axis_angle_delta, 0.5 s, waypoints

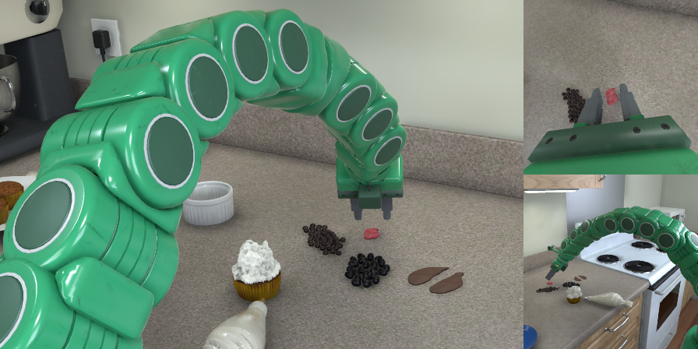R 900 121 961, 52 29 -80, 48 -88 0, 33. Camera -178 -523 1517, 73 58 -36, 60 -80 -8

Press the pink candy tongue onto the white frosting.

position: 0.2 0.2 -0.8
